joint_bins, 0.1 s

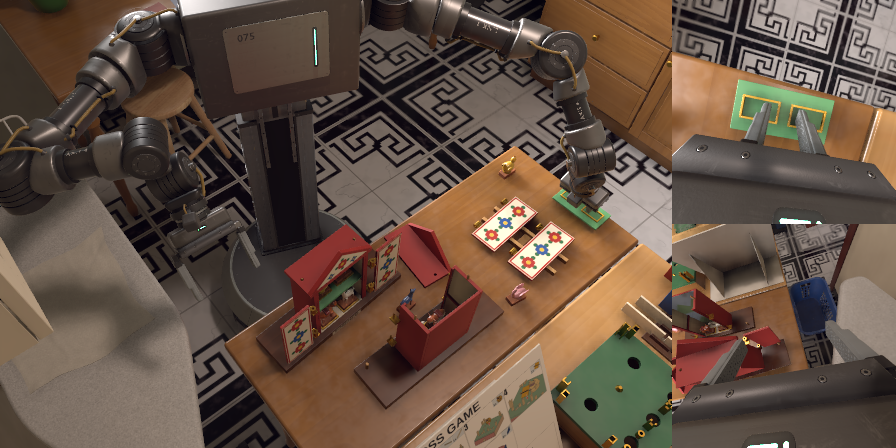R joints 87 45 -76 134 -81 -35 -28, 542 -205 341, 67 24 -71, 34 -94 0, 110. L joints 76 60 -125 62 -57 -6 34, 388 716 38, -17 38 -91, 91 42 0, 36. Torso joints 821. Base. Camera 1151 -151 1314, -56 15 -82, 27 96 -1

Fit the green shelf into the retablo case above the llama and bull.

128 128 128 128 128 128 128 255 128 128 128 128 128 128 128 29 128 128 128 128
